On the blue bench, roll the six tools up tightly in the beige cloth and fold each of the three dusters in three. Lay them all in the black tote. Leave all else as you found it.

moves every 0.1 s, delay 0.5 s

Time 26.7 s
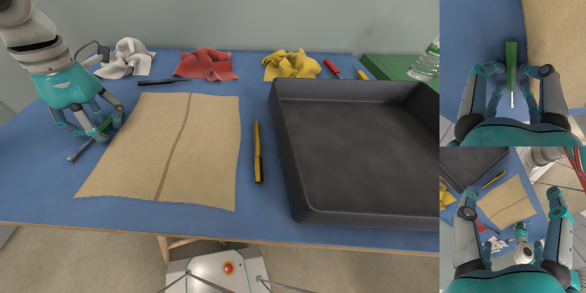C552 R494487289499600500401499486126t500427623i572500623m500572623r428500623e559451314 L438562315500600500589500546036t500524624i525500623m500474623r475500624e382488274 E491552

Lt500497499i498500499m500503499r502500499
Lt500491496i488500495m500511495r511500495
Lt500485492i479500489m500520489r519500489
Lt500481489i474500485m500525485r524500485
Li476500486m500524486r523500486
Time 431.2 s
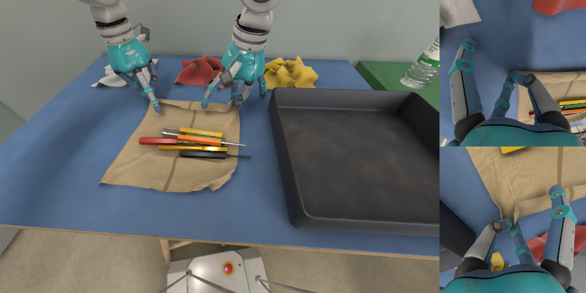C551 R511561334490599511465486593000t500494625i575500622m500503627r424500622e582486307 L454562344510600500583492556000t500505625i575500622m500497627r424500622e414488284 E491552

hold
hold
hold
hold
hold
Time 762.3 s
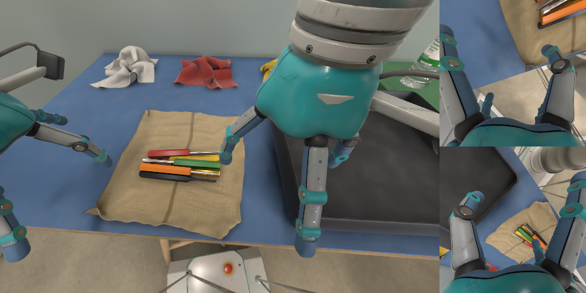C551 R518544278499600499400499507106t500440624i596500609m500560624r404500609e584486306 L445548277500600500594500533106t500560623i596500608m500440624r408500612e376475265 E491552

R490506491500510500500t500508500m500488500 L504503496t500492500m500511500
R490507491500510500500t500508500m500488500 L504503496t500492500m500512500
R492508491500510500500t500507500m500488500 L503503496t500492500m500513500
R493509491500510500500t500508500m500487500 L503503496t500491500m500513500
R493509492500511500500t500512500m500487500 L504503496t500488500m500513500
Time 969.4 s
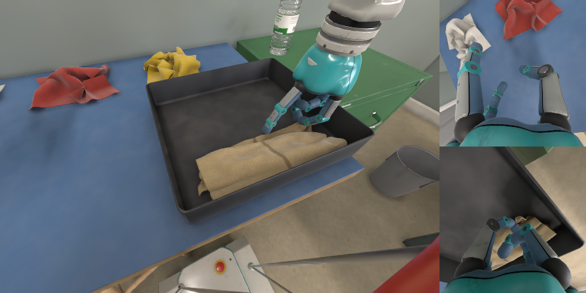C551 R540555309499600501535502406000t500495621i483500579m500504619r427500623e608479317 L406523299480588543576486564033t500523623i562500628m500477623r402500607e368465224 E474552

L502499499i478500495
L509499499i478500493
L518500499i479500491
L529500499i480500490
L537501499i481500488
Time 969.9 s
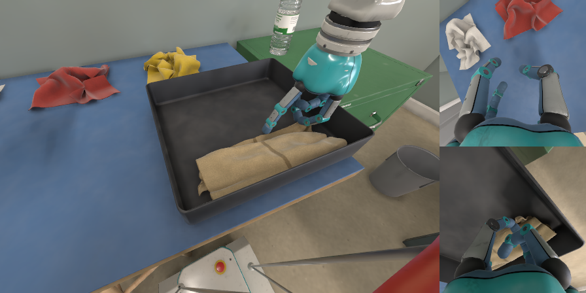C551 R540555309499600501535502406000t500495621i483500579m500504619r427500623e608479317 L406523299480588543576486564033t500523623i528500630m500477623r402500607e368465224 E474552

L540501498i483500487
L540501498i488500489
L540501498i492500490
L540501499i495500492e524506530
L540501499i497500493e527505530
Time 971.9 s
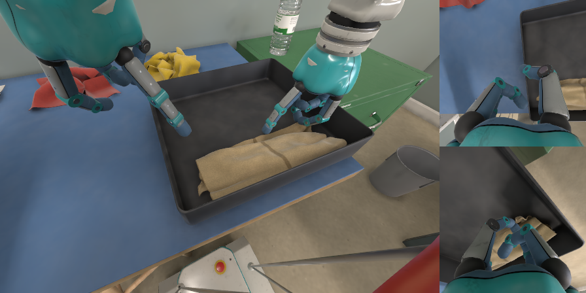C551 R540555309499600501535502406000t500495621i483500579m500504619r427500623e608479317 L470530297479593531548483586033t500523623i482500581m500477623r402500607e411477266 E474552

L514502499497484494500
L513503499497484494500e510503502
L513503499497484494500e509497503
L514503499498484494500e508501502
L514503499498485494500
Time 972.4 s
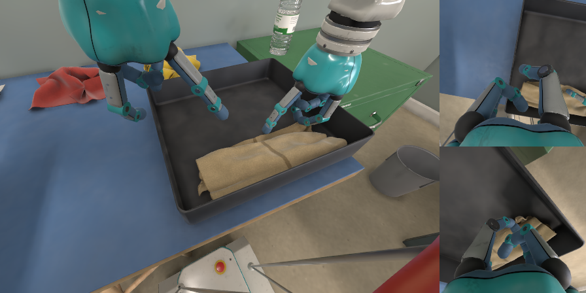C551 R540555309499600501535502406000t500495621i483500579m500504619r427500623e608479317 L479532296483597518514484598033t500523623i483500579m500477623r402500607e418481267 E474552

L513503499497485494500
L512502499497484494500
L509502499497484494500
L509503499497485494500
L510507499498487495500
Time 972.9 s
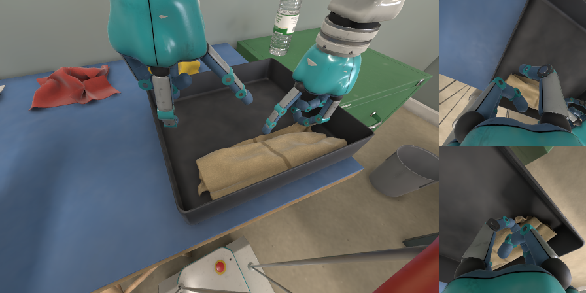C551 R540555309499600501535501406000t500495621i483500579m500504619r427500623e608479317 L486535296489599510486489598033t500523623i483500579m500477623r402500607e423483268 E474552

L510516498499492497500
L508523498
L505522498
L502516498
L500508499
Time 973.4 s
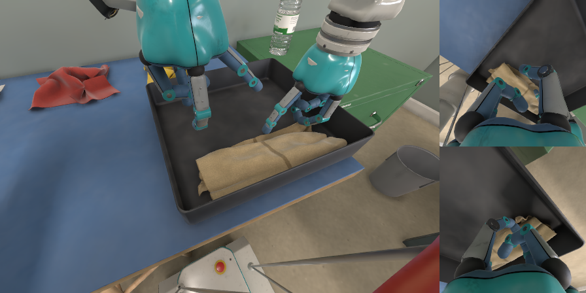C551 R540555309499600501535502406000t500495621i483500579m500504619r427500623e608479317 L492539295499600502456498590033t500523623i483500579m500477623r402500607e426488267 E474552

L500502499
hold
hold
L499500502
L498501504
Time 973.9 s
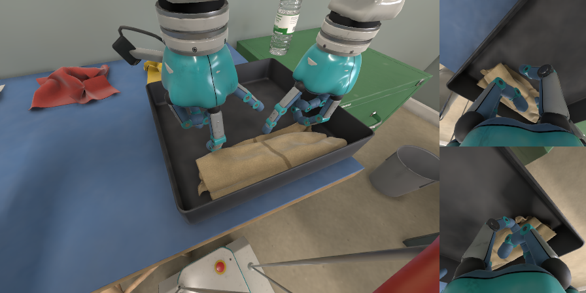C551 R540555309499600501535502406000t500495621i483500579m500504619r427500623e608479317 L494548295499600502455498589033t500523623i483500579m500477623r402500607e428493266 E474552

L496503507
L495505508
L496507508
L497508506
L498509503
L500510501
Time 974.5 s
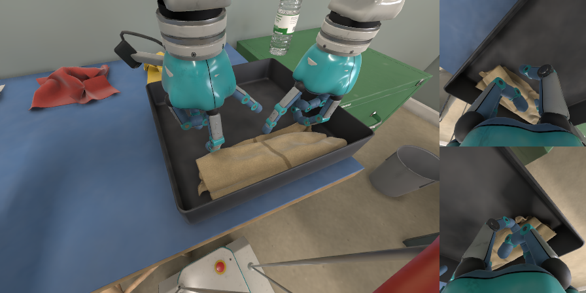C551 R540555309499600501535502406000t500495621i483500579m500504619r427500623e608479317 L493549296499600502455498589033t500523623i483500579m500477623r402500607e428493266 E474552

L501511499
L502510496
L504506492
L505502490
L505500489
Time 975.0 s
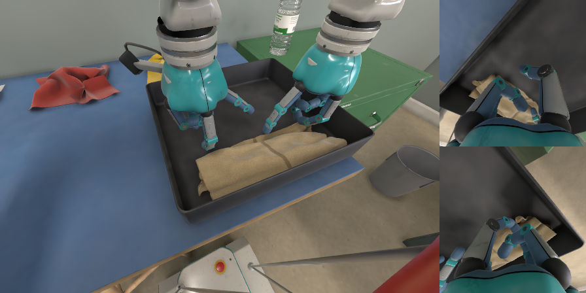C551 R540555309499600501535502406000t500495621i483500579m500504619r427500623e608479317 L491554300499600502455498589033t500523623i483500579m500477623r402500607e428495265 E474552

L504500490
L503499492
L503499494
hold
hold
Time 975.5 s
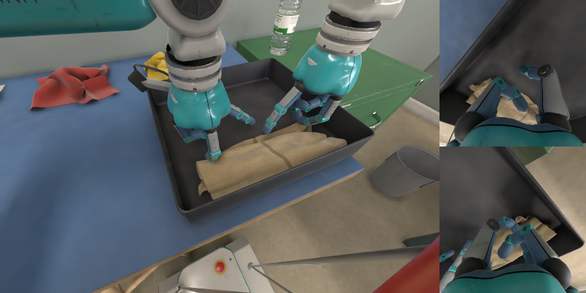C551 R540555309499600501535502406000t500495621i483500579m500504619r427500623e608479317 L493558296499600502455498589033t500523623i483500579m500477623r402500607e429497264 E474552

hold
L501499498
L501499497
L501500496
L501500495
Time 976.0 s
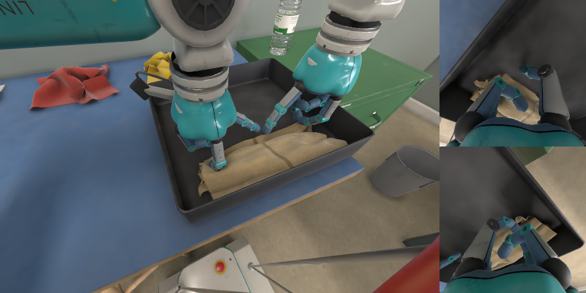C551 R540555309499600501535502406000t500495621i483500579m500504619r427500623e608479317 L494558294499600502455498589033t500523623i483500579m500477623r402500607e429498264 E474552

L502500494
L503500494
L503500495
L502500495
L502499495
L502499495
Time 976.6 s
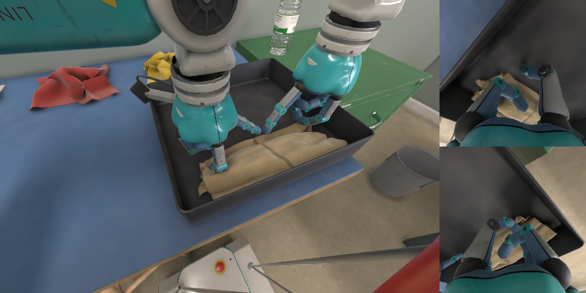C551 R540555309499600501535502406000t500495621i483500579m500504619r427500623e608479317 L495559291499600502455498589033t500523623i483500579m500477623r402500607e429499263 E474552

L502499496
L502500497
L501500498
hold
hold
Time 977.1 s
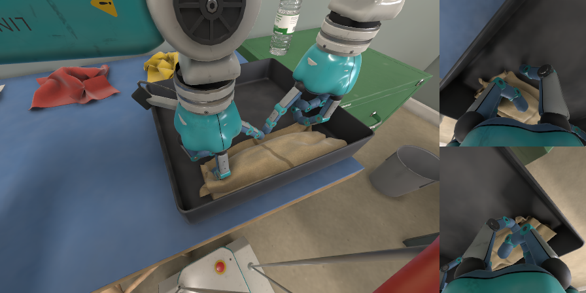C551 R540555309499600501535502406000t500495621i483500579m500504619r427500623e608479317 L496559289499600502455498589031t500523623i483500579m500479623r402500607e429499263 E474552

hold
L500500499
L500501499
hold
L500501500
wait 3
Lm500509500
Lt500484500m500511499
Lt500482498m500512498
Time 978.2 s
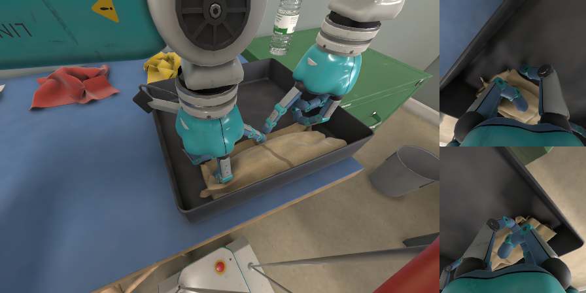C551 R540555309499600501535502406000t500495621i483500579m500504619r427500623e608479317 L496559288499600501455498589029t500523623i483500579m500481622r402500607e429500263 E474552

Lt500479495m500514496
Lt500477490m500514495
Lt500478488
Lt500475483m500510495
Lt500472474
Lt500483486
Lt500494493
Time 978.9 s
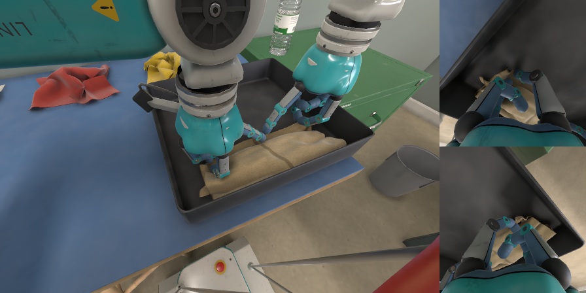C551 R540555309499600501535501406000t500495621i483500579m500504619r427500623e608479317 L496559289499600502455498589000t500505622i483500579m500492621r402500607e429500263 E474552

Lt500502499
Lt500502500
Lt500501500
hold
L499498501
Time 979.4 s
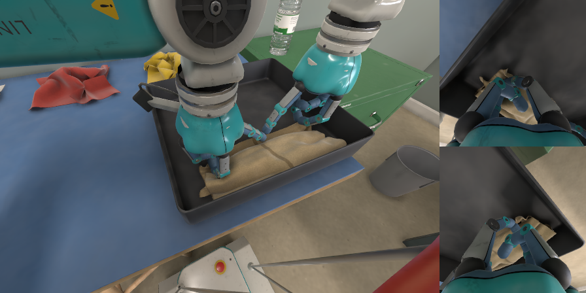C551 R540555309499600501535502406000t500495621i483500579m500504619r427500623e608479317 L496559289499600502455498589000t500494617i483500579m500489623r402500607e429500263 E474552

L498496502
Lt500498499
L500497500
hold
hold
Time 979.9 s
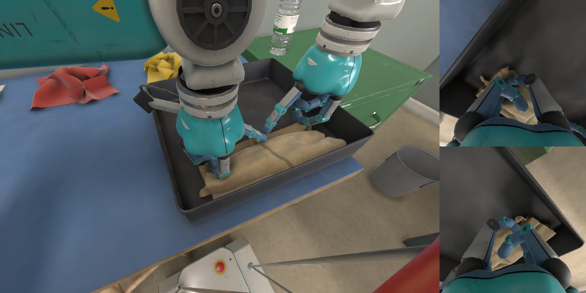C551 R540555309499600501535502406000t500495621i483500579m500504619r427500623e608479317 L496559288499600501455498589000t500499618i483500579m500491622r402500607e429500263 E474552

Lt500504503m500494501
Lt500516503m500490500
Lt500516503m500490500
Lt500516502m500489501
Lt500509500
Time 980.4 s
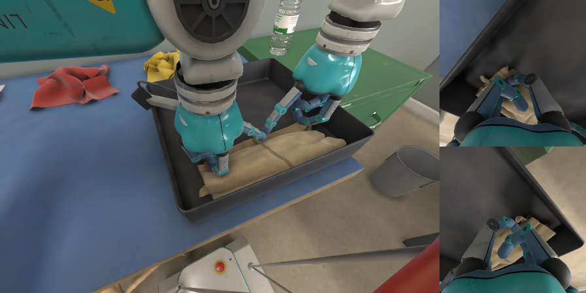C551 R540555309499600501535502406000t500495621i483500579m500504619r427500623e608479317 L496558289499600502455498589000t500499618i483500579m500491622r402500607e429499263 E474552

hold
hold
Lm500499500
hold
Lt500502502
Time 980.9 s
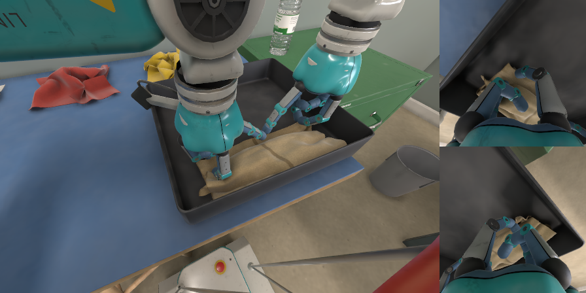C551 R540555309499600501535502406000t500495621i483500579m500504619r427500623e608479317 L496558289499600502455498589025t500517621i483500579m500479623r402500607e429499263 E474552

Lt500505503
hold
hold
L500499499499500499500
L500500499497500498500
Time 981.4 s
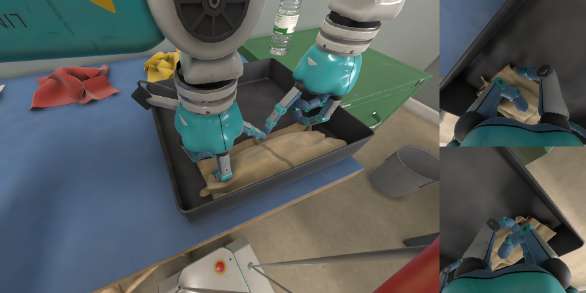C551 R540555309499600501535502406000t500495621i483500579m500504619r427500623e608479317 L496558289499600502455498589030t500521622i483500579m500477623r402500607e429499263 E474552

L500501499495500498500
L500501499495500498500
L500501499
L500501499
L500502499
hold
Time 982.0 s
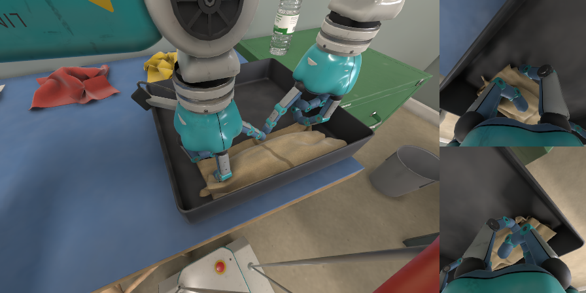C551 R540555309499600501535502406000t500495621i483500579m500504619r427500623e608479317 L496559289501600497455503589032t500523623i483500579m500477623r402500607e429500263 E474552

Lt500501501
hold
Lt500503502
hold
Lt500505503
Lt500506502
Lt500506502
Lt500506501
Lt500506501
L499501500
L498499501
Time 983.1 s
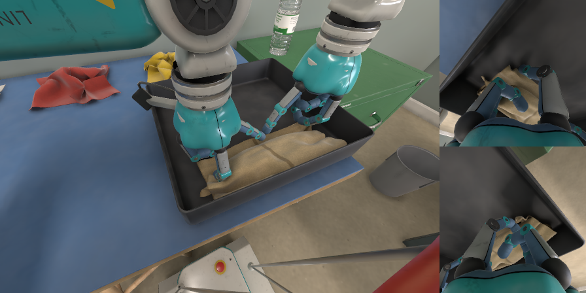C551 R540555309499600501535502406000t500495621i483500579m500504619r427500623e608479317 L496559289502600496455505589032t500523624i483500579m500477623r402500607e429500263 E474552

L497497501t500505501
L497497501500502500500t500502501
L497497500501505500500t500497500
L497498499501506500500t500496499
L497499499501505500500t500496499
L497499499501504500500
L498499499501503500500
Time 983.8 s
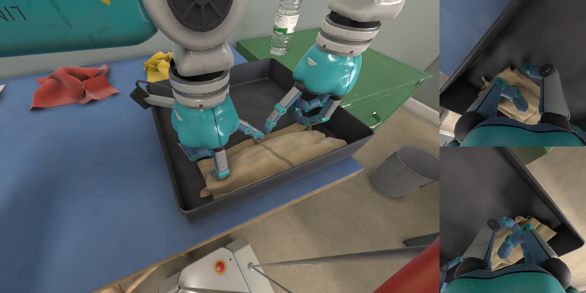C551 R540555309499600501535502406000t500495621i483500579m500504619r427500623e608479317 L495558289502600495457505590037t500528624i483500579m500477623r402500607e428499263 E474552

L499499499
hold
hold
Lt500505500m500495500
hold
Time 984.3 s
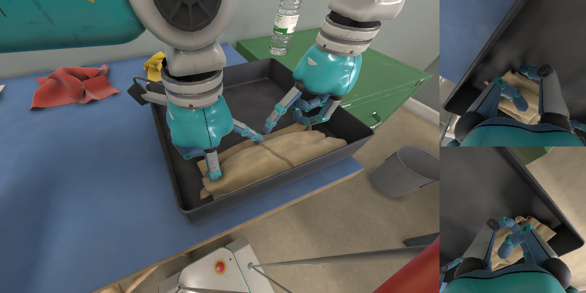C551 R540555309499600501535502406000t500495621i483500579m500504619r427500623e608479317 L493558289502600497464504593033t500523623i483500579m500477623r402500607e426499263 E474552

hold
hold
hold
Lm500499500
hold
hold
